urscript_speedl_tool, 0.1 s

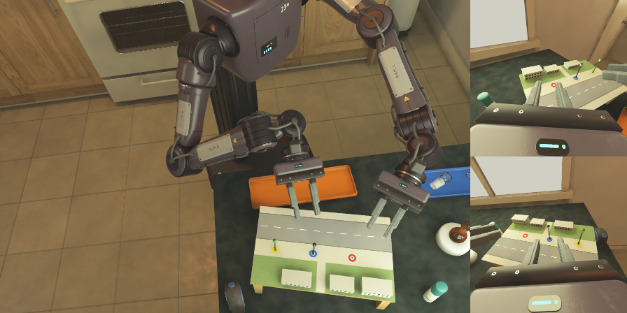R 75 830 385, 13 42 -90, -99 0 -14, 35. L 233 842 341, -56 34 -75, -80 0 60, 29. Camera 1007, -9 83 55, 99 11 0

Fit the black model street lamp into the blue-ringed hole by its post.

speedl(in_tool([0.020, -0.002, -0.068, 0.00, 0.00, 0.00]), a=5) # right
rq_move(173) # right
speedl(in_tool([0.008, -0.041, -0.068, 0.00, 0.00, 0.00]), a=5) # left
rq_move(188) # left
